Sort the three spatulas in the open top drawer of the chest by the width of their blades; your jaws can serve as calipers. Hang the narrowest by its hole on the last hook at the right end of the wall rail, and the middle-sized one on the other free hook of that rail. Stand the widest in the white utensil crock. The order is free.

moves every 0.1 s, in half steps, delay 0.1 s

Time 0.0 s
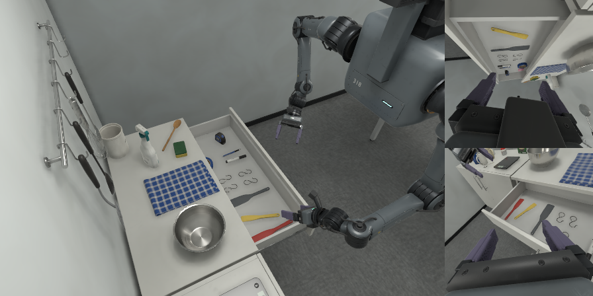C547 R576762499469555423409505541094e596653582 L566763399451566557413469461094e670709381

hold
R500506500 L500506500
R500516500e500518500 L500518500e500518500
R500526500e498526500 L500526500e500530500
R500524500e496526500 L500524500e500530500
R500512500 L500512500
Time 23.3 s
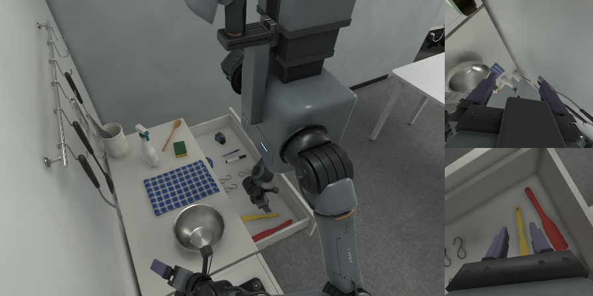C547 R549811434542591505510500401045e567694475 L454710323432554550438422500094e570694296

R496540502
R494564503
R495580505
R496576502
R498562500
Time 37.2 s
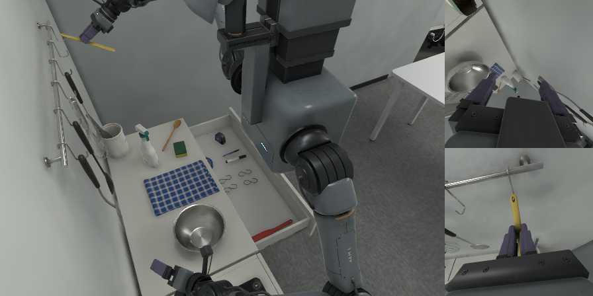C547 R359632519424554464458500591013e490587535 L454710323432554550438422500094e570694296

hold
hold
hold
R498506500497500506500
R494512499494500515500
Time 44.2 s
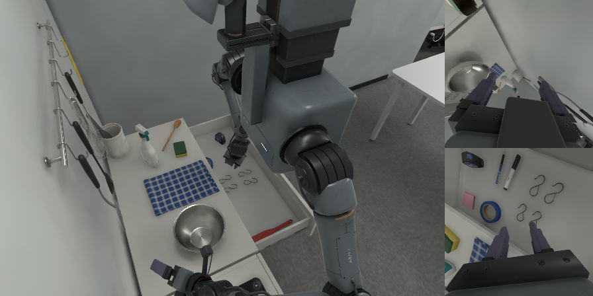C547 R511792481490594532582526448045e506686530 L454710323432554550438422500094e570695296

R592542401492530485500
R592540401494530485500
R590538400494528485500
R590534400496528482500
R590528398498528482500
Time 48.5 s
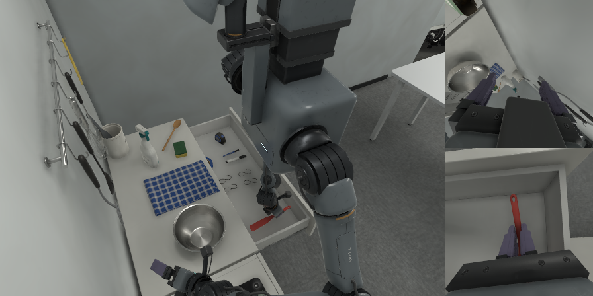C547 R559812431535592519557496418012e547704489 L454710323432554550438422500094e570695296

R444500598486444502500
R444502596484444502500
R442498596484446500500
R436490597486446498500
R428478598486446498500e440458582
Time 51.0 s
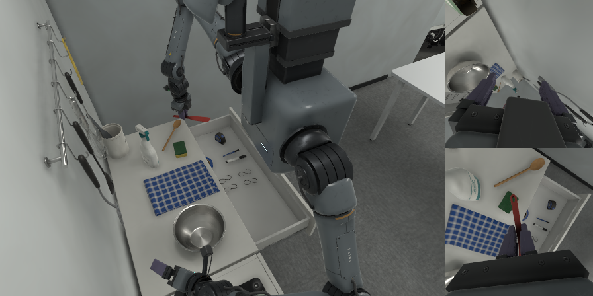C547 R443725516493598517546488588012e472590528 L454710323432554550438422500094e570695296

R407396500496472519500
R407394496497472521500
R408392494495470523500e568458499
R410392491495470525500e580486524
R414390487495470527500e574496523
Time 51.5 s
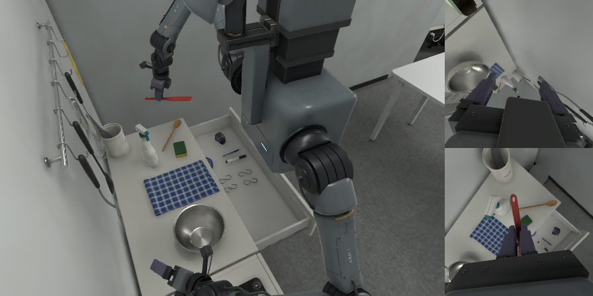C547 R418696515470595508521498598012e489575526 L454710323432554550438422500094e570695296

R415386481494470531500e568506526
R416384476494470531500e558510525
R420386476494468531500e542508515
R422384474494468533500e533504508
R426378471495468537500e529506508
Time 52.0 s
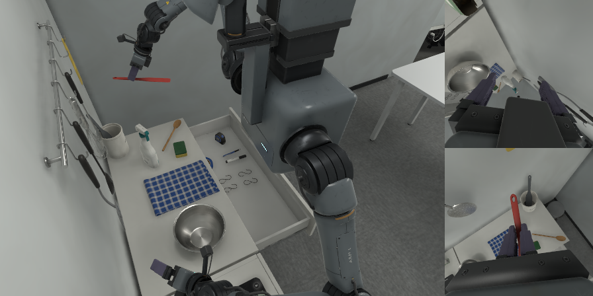C547 R396664509444582490491506599012e503577530 L454710323432554550438422500094e570695296

R431374469495468539500
R438372470495468539500
R442376469495470537500
R452398474496476531500
R465428482497482523500
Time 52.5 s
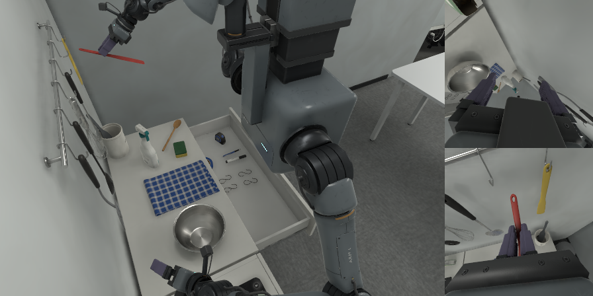C547 R379631500426559468462501592012e506580534 L454710323432554550438422500094e570695296

R483464490498490512500
hold
R500500500
hold
R500500498
R496502482
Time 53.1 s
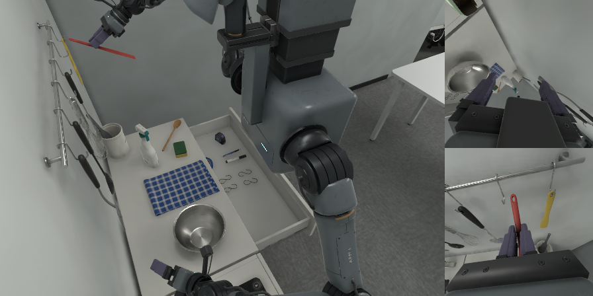C547 R377626499424554464458500591012e506582535 L454710323432554550438422500094e570695296

R490504467500500502500
R487506459499500504500
R487506461
R490512471
R496516482
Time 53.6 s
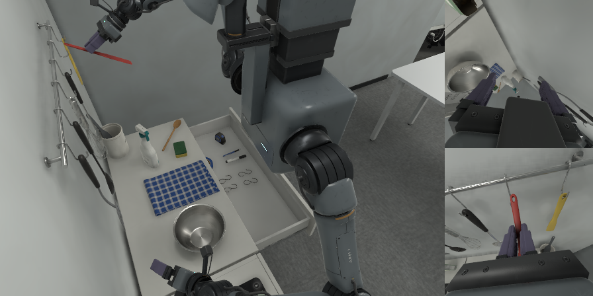C547 R374628490423553464458500591012e501582534 L454710323432554550438422500094e570695296

R497518492
R498516498
R498516500
R498516500
Re498498498
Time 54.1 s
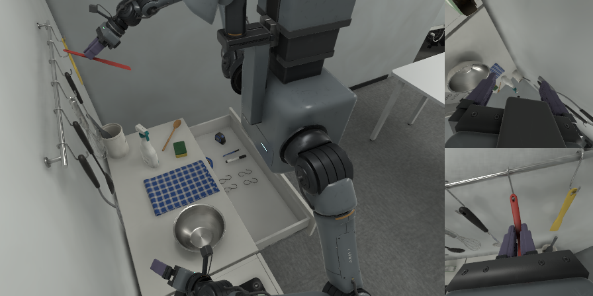C547 R373632489423553464458500591014e499584535 L454710323432554550438422500094e570695296

hold
hold
hold
R498506498497500506500
R496512497494500515500
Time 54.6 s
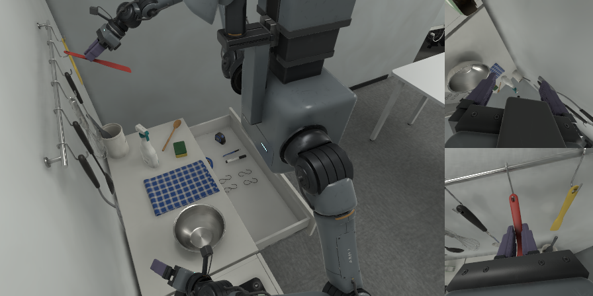C547 R373633489423552464458500591017e499584535 L454710323432554550438422500094e570695296

R491518495489500524500
R489520493486500530500
R487520492486500532500
R485518492486500532500
R483518492486500532500
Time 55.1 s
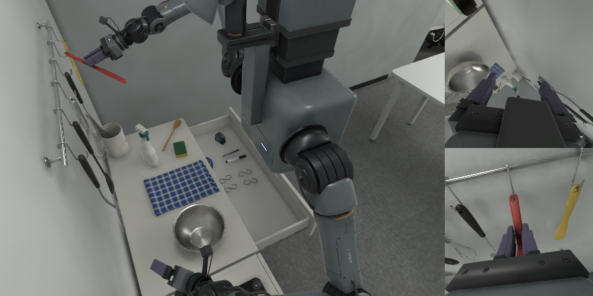C547 R370638487413527459458500591018e498598543 L454710323432554550438422500094e570695296

R483516492484500532500
R483514492484500532500
R481510490486500532500
R481510490486500532500
R481510492484500532500
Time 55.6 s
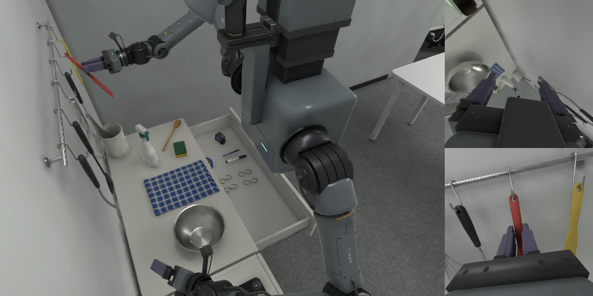C547 R365642485410494457457500590018e488616545 L454710323432554550438422500094e570695296

R481508490484500532500
R481504490486502530500
R483504492489502524500
R489504495492500517527
R494502499495500511500
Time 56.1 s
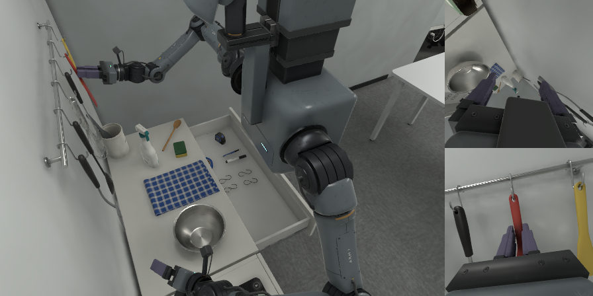C547 R361644482414468460458500591018e478633543 L454710323432554550438422500094e570695296

hold
hold
hold
hold
hold
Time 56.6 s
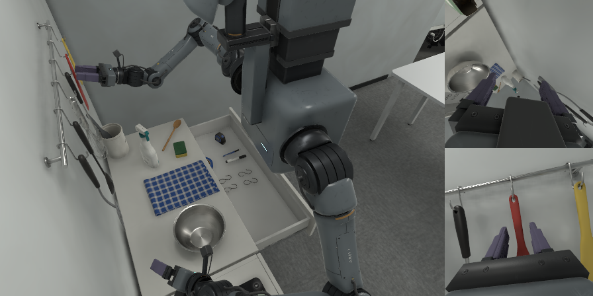C547 R360644482416463461458500591045e476636542 L454710323432554550438422500094e570695296

hold
hold
R515502506
R532506514
R551510524
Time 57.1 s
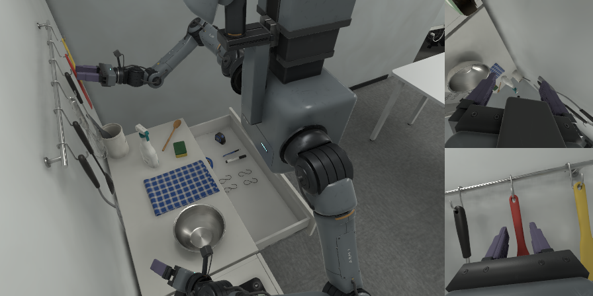C547 R362644483416463461458500591045e478634543 L454709323432554550438422500094e570695296

R564512530
R573512535
R579510536
R586506539
R586502539e529448502
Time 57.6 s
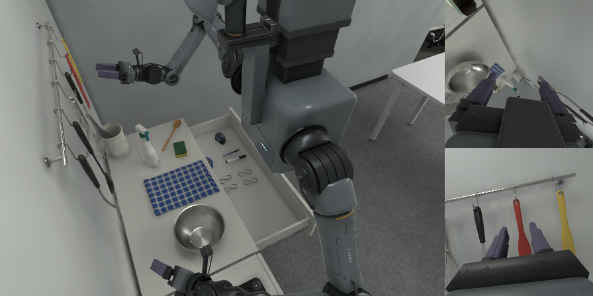C547 R381647492415463461458500591045e485620545 L454710323432554550438422500094e570695296

R573500533e531466504
R553498523e529478504
R528500513e514490502
R509500505e506498501
hold
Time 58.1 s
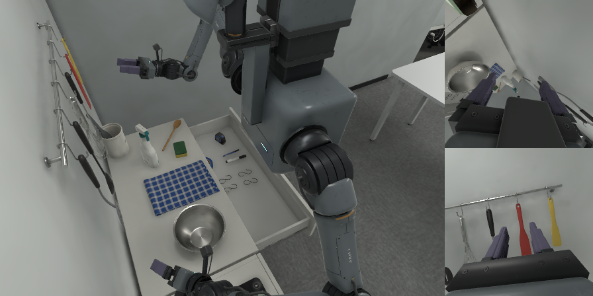C547 R396648499415463461458500591045e491614546 L454710323432554550438422500094e570695296

hold
hold
hold
hold
hold
